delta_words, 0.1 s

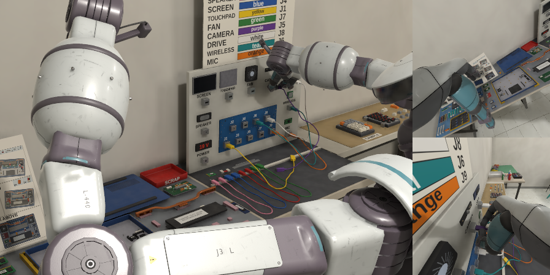R 268 641 2053, -31 82 48, 83 -1 56, 0, tips 24 43 132, 27 71 135, 9 55 79. L -241 405 1097, 0 100 0, 63 0 -78, 119, tips 21 14 152, 30 -130 154, 6 -130 154. Base. Camera 887, 1 38 93, 100 -1 0

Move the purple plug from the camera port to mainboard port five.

R right 2 near 4t501512494i502488493m500501499 L right 0 B500500500
